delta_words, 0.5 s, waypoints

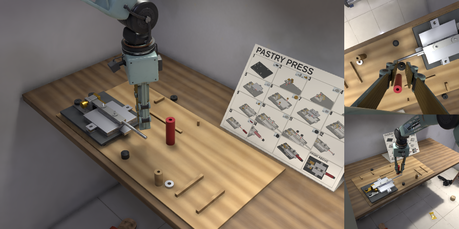R -86 724 944, 1 100 0, -25 0 97, 25. Base. Camera 844, 0 60 80, 100 0 0

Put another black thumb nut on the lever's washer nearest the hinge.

R left 96 up 2 away 87 ccw 8 close 9 B500500500
